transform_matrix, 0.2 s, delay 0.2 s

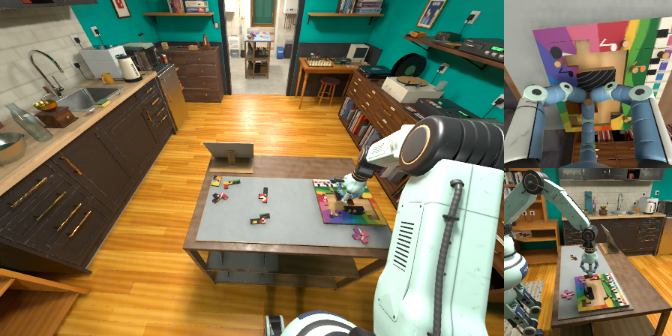R 507 -202 904, 0 1 -100, 82 -58 -1, 7, tips 0 -11 131, 11 6 131, -9 6 132. Base. Camera 50 212 1563, 70 2 -72, 3 -100 0
matrix: 0.577 0.817 -0.003 0.507 0.817 -0.577 0.012 -0.202 0.008 -0.009 -1.000 0.904; gripper: 0.007; thumb: 0.000 -0.011 0.131; index: 0.011 0.006 0.131; middle: -0.009 0.006 0.132
base: 0.000 0.000 0.000

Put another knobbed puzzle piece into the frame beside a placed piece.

matrix: 0.578 0.816 0.001 0.538 0.816 -0.578 0.004 -0.307 0.004 -0.002 -1.000 0.888; gripper: 0.000; thumb: 0.000 -0.001 0.124; index: -0.003 -0.002 0.120; middle: 0.005 -0.002 0.121
